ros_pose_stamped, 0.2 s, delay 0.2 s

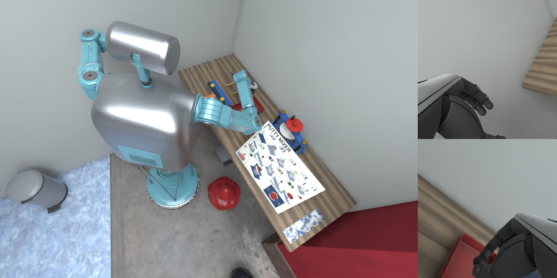R 484 -429 136, 1 -2 -100, 52 -85 2, 5, tips 15 33 124, 16 59 125, 7 45 63. L 423 132 277, 3 0 -100, -96 -29 -3, 46, tips 16 -16 125, 22 -77 125, 4 -77 125. Base. Camera -415 -286 1107, 46 3 -88, 22 -97 8
right_pose: {position: {x: 0.4843, y: -0.4291, z: 0.1360}, orientation: {x: 0.962, y: 0.272, z: 0.005, w: 0.010}}
right_gripper: {position: 0.0045}
right_thumb: {thumb_x: 0.0154, thumb_y: 0.0325, thumb_z: 0.1239}
right_index: {index_x: 0.0161, index_y: 0.0594, index_z: 0.1248}
right_middle: {middle_x: 0.0067, middle_y: 0.0447, middle_z: 0.0630}
left_pose: {position: {x: 0.4232, y: 0.1323, z: 0.2772}, orientation: {x: -0.802, y: 0.597, z: -0.011, w: 0.011}}
left_gripper: {position: 0.0461}
left_thumb: {thumb_x: 0.0156, thumb_y: -0.0162, thumb_z: 0.1248}
left_index: {index_x: 0.0216, index_y: -0.0772, index_z: 0.1254}
left_middle: {middle_x: 0.0042, middle_y: -0.0774, middle_z: 0.1251}
base: {forward: 0.0000, left: 0.0000, turn_left: 0.000}

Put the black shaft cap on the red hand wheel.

right_pose: {position: {x: 0.4298, y: -0.5085, z: 0.1714}, orientation: {x: 0.970, y: 0.241, z: 0.001, w: 0.008}}
right_gripper: {position: 0.0000}
right_thumb: {thumb_x: 0.0162, thumb_y: 0.0430, thumb_z: 0.1210}
right_index: {index_x: 0.0174, index_y: 0.0497, index_z: 0.1217}
right_middle: {middle_x: 0.0066, middle_y: 0.0448, middle_z: 0.0630}
left_pose: {position: {x: 0.4233, y: 0.1324, z: 0.2773}, orientation: {x: -0.802, y: 0.597, z: -0.011, w: 0.012}}
left_gripper: {position: 0.0463}
left_thumb: {thumb_x: 0.0155, thumb_y: -0.0163, thumb_z: 0.1248}
left_index: {index_x: 0.0215, index_y: -0.0771, index_z: 0.1255}
left_middle: {middle_x: 0.0040, middle_y: -0.0779, middle_z: 0.1249}
